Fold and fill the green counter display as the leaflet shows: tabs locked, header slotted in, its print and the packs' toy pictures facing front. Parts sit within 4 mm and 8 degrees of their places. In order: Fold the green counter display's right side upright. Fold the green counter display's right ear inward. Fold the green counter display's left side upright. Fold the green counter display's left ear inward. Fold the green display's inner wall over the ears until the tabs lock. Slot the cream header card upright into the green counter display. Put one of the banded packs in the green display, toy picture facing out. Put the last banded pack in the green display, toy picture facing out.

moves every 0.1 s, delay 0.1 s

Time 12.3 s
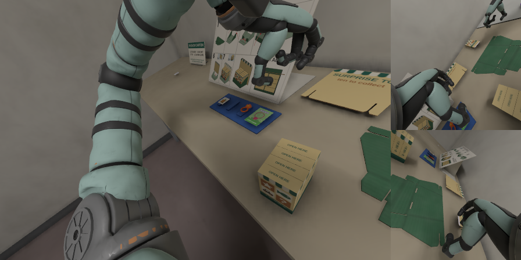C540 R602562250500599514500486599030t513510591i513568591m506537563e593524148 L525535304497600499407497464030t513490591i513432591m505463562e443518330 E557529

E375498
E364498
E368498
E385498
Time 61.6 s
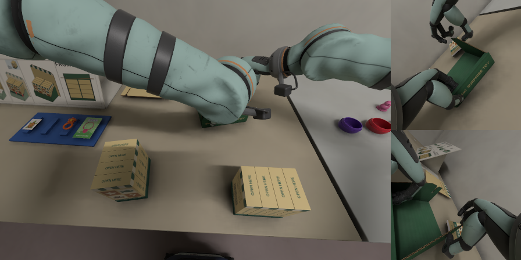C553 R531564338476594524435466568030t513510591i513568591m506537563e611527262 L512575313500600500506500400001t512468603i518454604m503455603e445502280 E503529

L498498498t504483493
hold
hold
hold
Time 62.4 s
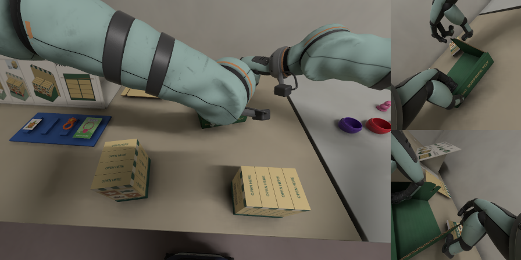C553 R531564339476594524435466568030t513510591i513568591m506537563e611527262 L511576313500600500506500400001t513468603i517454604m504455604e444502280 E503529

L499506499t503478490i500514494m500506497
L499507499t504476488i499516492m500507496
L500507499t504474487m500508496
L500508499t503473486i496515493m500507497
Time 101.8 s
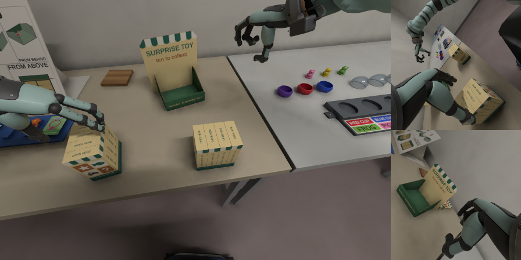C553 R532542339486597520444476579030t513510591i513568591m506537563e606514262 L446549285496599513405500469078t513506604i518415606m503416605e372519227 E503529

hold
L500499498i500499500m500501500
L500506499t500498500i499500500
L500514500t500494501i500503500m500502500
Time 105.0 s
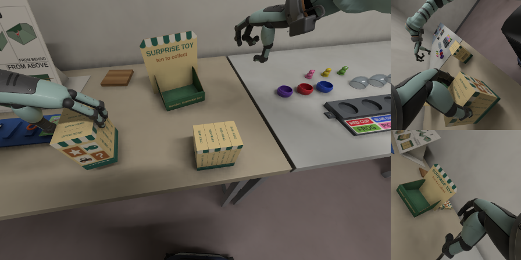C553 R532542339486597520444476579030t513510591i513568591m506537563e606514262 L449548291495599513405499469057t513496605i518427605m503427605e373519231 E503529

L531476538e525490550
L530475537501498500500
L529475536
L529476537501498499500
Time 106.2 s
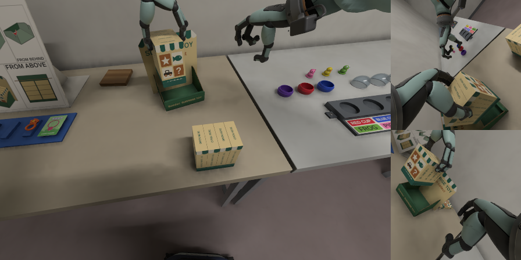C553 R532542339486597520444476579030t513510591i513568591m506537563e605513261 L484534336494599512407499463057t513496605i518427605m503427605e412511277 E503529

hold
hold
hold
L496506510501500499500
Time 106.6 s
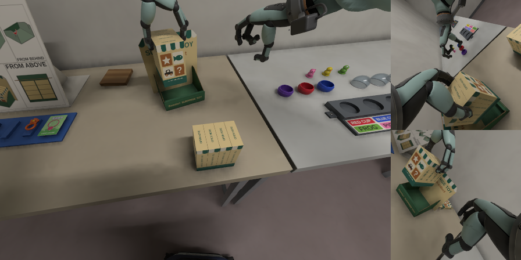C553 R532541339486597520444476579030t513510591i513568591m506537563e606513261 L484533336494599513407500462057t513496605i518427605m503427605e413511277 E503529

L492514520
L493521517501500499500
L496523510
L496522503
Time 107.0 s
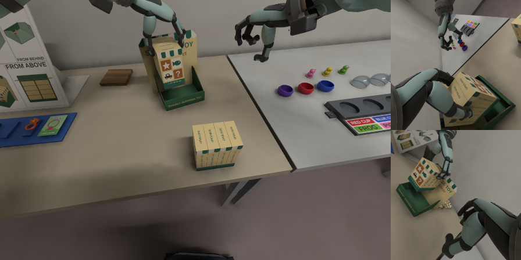C553 R532542339486597520444476579030t513510591i513568591m506537563e606513261 L482541343496599514407501462057t513496605i518427605m503427605e413515279 E503529

L496519499
L496517498
L497516498
L499517498
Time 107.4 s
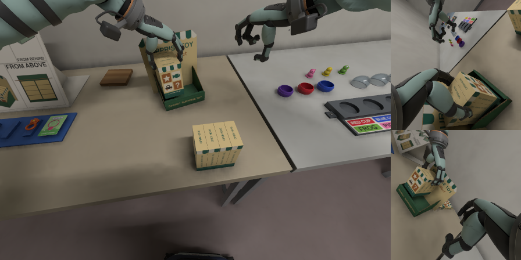C553 R532541339486597520444476579030t513510591i513568591m506537563e606513261 L481550344496599514407501462057t513496605i518427605m503427605e410520280 E503529

R500499499 L499518499e500506502
L499514498e499506501
L499509498t501491500i499506500
L499505498
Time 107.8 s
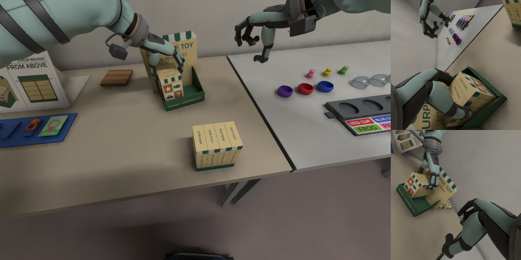C553 R532542339486597520444476579030t513510591i513568591m506537563e606513262 L480558344496599514407501462057t513496605i518427605m503427605e408523280 E503529

L500500499
hold
hold
R492500480494504502500t500498501i500503502 Lt500493500i500504500
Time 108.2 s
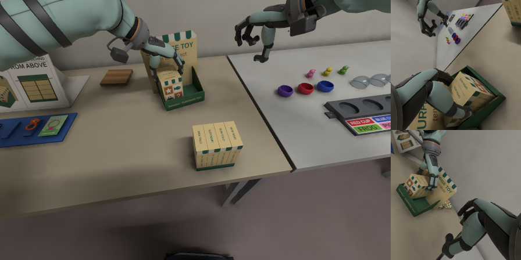C553 R532542339486597520444476579030t513510591i513568591m506537563e606513262 L480559344496599514407501462057t513496605i517427605m503427605e408524280 E503529

R484502461488509503500t500493507i500509509 Lt500498500i500501500m500501500
R481502454486511504500t500490512i500513514 Lt500501500i500499500m500499500
R481503454486511505500t498487512 Lt500501500i500499500m500498500
R482503455486510506500t501491507 L500498499t500502500i500498500m500498500
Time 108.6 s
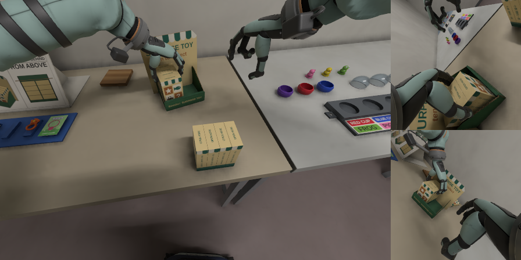C553 R526543323482598506456487589045t513502600i513581603m506537563e606509259 L480559344496599514407501462059t513498604i517426605m503426605e408524280 E503529

R482503455486510506500t500495502i500502501e497487494 L500497499t500499500i500499500m500499500
R482503455486510507500 L500491499t500503500i500497500m500497500
R482504454487510507500 L500485498t500508500i500491500m500491500
R483504455488510508500 L500478498t500509500i500490500m500490500
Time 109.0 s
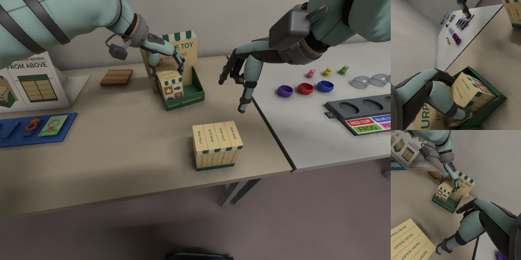C553 R517545303472595490471502596054t513494605i513585605m506537563e606504255 L480557344496599514407501462064t513499605i517423605m503423605e408524280 E503529

R485503459489509508500 L500475499
R490501474492506505500 L501482499t499502500
R496499489 L500492499
hold
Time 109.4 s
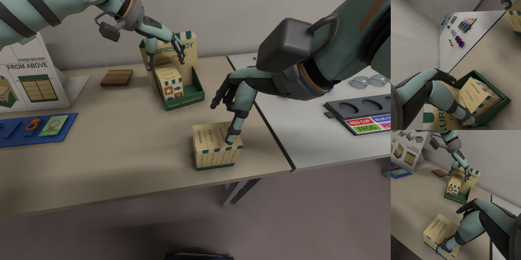C553 R512547289462591482482512598054t513494605i513585605m506537563e605500254 L480549344496599514407501462081t513507604i517414605m503415605e410521280 E503529

L500498499
hold
hold
hold
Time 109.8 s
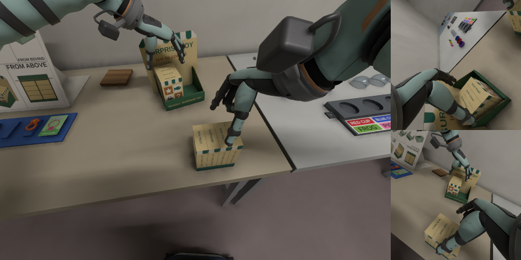C553 R512547289462591481482513597054t513494605i513585605m506537563e605500253 L480549344496599514407501462080t513507604i517414605m503414605e410520280 E503529

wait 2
R500499499t500499500i501501500m499501510
Rt500497499i503503499m498508526
Rt500496499i504504499m498532539
Rt500496499i504503499m499550532
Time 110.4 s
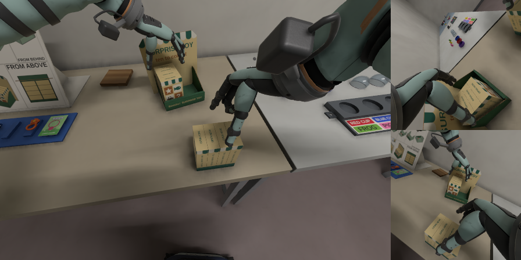C553 R512547289462591481482513597056t513493604i514586605m505537573e605500253 L480549344496599514407501462080t513507604i517414605m503414605e410520280 E503529

Rm500539517
Rm501523503
Rm500511500
hold
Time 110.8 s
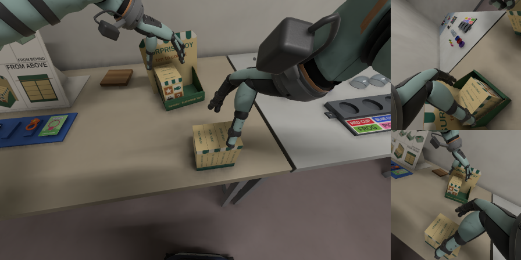C553 R512547289462591481482513597081t513490603i517585605m504582606e605500253 L480549344496599514407501462080t513507604i517414605m503414605e410520280 E503529

R500503499t500505501i500497500m500498500
R500511499i500497500m500496499
R500515499t500506501
R499515499t500504501i500505499m500501500
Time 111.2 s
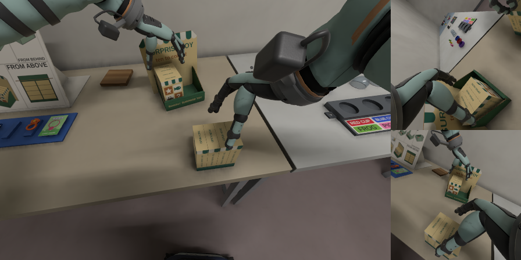C553 R512549289462591481482513597077t513493604i517581607m504585605e605501254 L480549344496599514407501462080t513507604i517414605m503414605e410520280 E503529

R499515499t500508501i500502499m500500501
R500515498t500501500i500503498m500498500
R501511498t500502500i500503499
R500504499t500505501i500502500m500497500
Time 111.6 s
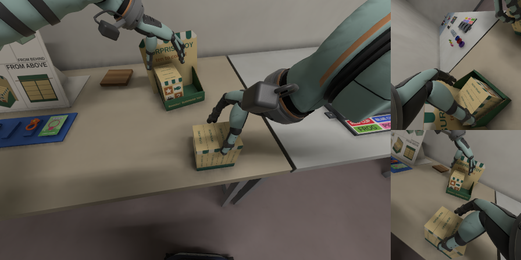C553 R512557289462591481481513597070t513499605i517580607m504584606e605504256 L480549344496599514407501462080t513507604i517414605m503414605e410520280 E503529

Rt500497500i501506499m500499500
Ri500500499m500501500
Rt500502499i500500499m500495500
Rt500509499i500494499m500489500
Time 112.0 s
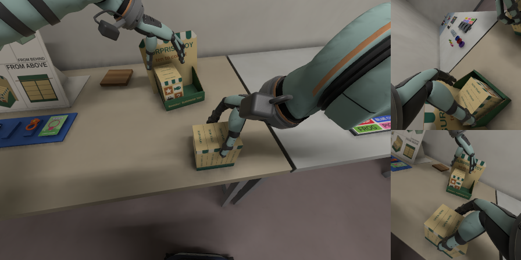C553 R511558289462591481482513597072t513498605i518583606m504582605e605504257 L480549344496599514407501462080t513507604i517414605m503414605e410520280 E503529

Ri500496498m500488500
Rt500509499m500494500
Rt500498500i500494499m500501500
Rt500503500i500501500m500499499
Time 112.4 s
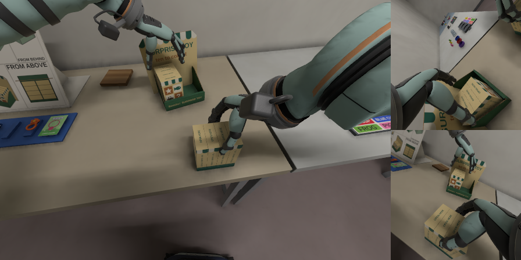C553 R511558289462591481482513597059t513504604i517576605m504574606e605504257 L480549344496599514407501462080t513507604i517414605m503414605e410520280 E503529

Rt500507500i500498500m500496499
Rt500512500i500498500
Rt500510500i500496500
Rt500510500i500495500m500495500
hold
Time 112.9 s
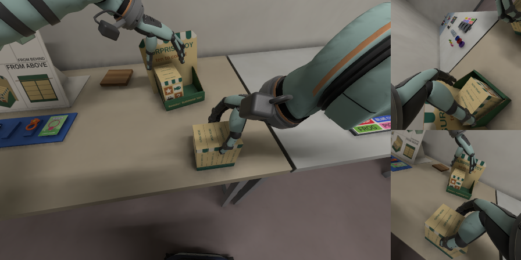C553 R511558289462591481482513597057t513505604i517575605m503575605e605504257 L480549344496599514407501462080t513507604i517414605m503414605e410520280 E503529

hold
hold
hold
R501498499
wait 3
R500490499 L494491478
R500482499 L488483458
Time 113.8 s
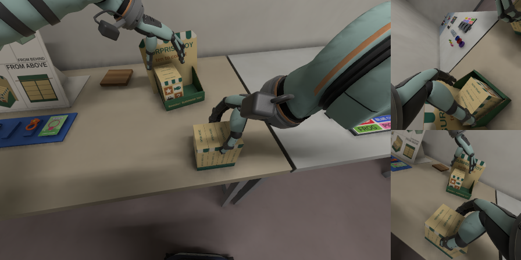C553 R512558289462591481482513597057t513505604i517575605m503575605e605504257 L480549344496599514407501462080t513507604i517414605m503414605e410520280 E503529

R499477497e500492494 L484478450e471486475
R502478499500501500500e500492493 L484479449
R514479508500507500500 L486480450
R525480517500514500500 L486480452
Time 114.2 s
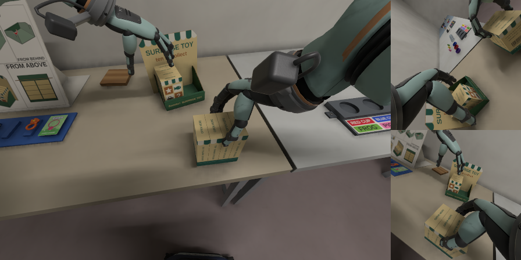C553 R512550289462591481482513598057t513505604i517575605m503575605e605501254 L474541325496599515407502462080t513507604i517414605m503414605e397514269 E503529

R531480520500517500500 L486480451
R531480520500517500500 L486480450
R531480519500517500500 L486480451
R531479519501518500500 L486481454
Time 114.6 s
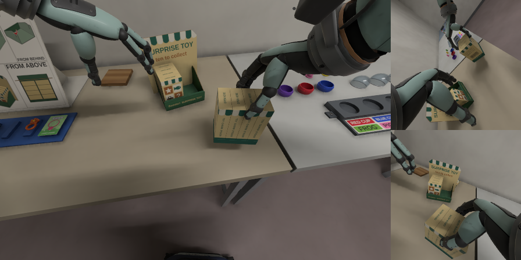C553 R524541297458590490505513599057t513505604i517575605m503575605e610500247 L468533303496599515407502462080t513507604i517414605m503414605e387511256 E503529

R531479520501518499500 L491488471
R530480520500518499500e503502499
R530481521500518500500 L500498499
R525482522500517500500
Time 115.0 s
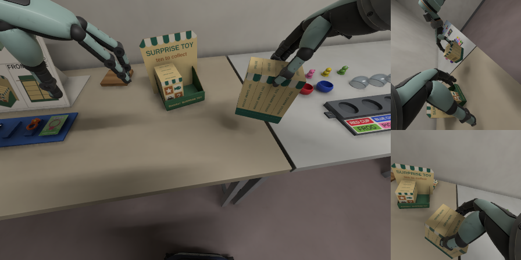C553 R538533307457590501531513594057t513505604i517575605m503575605e613500244 L464529292496599515407502462080t512507604i517414605m503414605e382511248 E503529

R499487522501517499500e480492519
R471492524501518499500e462485532
R457496526501518499500
R456497526501517500500
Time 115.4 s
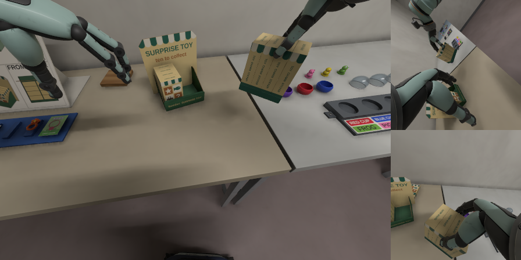C553 R538528318459590512554513583057t513505604i517575605m503575605e604496250 L464529291495599514407501462080t512507604i517414605m503414605e382511248 E503529

R457497525501517500500
R458496525501517500500
R457496525501517500500
R457497525501517500500
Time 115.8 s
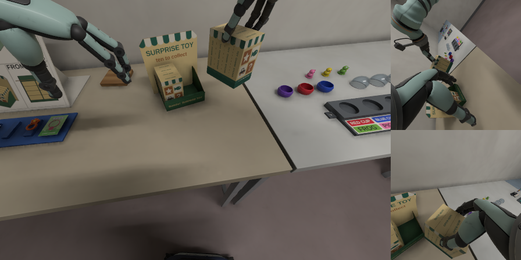C553 R520527330464591522574513566057t513505604i517575605m503575605e580489261 L464529291496599514407501462080t512507604i517414605m503414605e382511248 E503529

R458497525501517500500
R462497523502516500500
R476498513502510500500
R491498504
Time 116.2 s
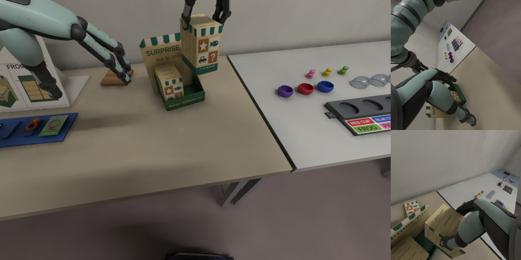C553 R502526341471591530588513546057t513505604i517575605m503575605e550492267 L464529291496599514407501462080t512507604i517414605m503414605e383511248 E503529

R500498499501501501500
hold
hold
R500498499
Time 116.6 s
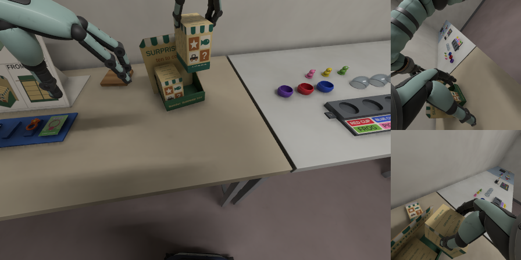C553 R500526343472591532590513542057t513505604i517575605m503575605e545494267 L464529291496599514407501462080t512507604i517414605m503414605e383511248 E503529

R500498499
hold
hold
hold
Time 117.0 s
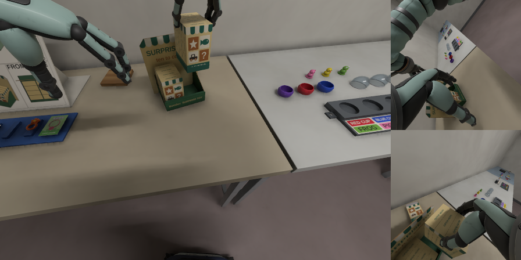C553 R499526343472591532590513542057t513505604i517575605m503575605e545494267 L464529291496599514407501462080t512507604i517414605m503414605e383511248 E503529

R502498498 L502498498
R503498498
hold
hold
hold
